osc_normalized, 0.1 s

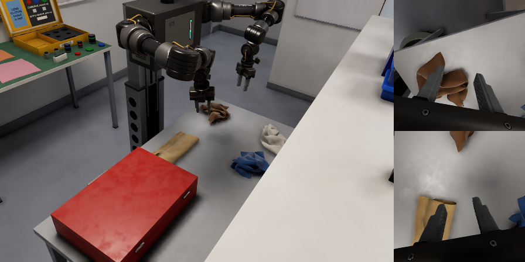R 370 -100 161, 4 17 -98, 86 50 13, 43. L 388 236 160, -1 -6 -100, 90 -43 2, 50. Base. Camera 1027 -1113 941, -45 66 -60, 80 60 7

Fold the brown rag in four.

[-0.038, 0.066, -0.040, 0.007, -0.011, 0.094, 0.21, -0.032, -0.012, -0.037, -0.001, -0.006, -0.063, 0.15, 0.000, 0.000, 0.000]
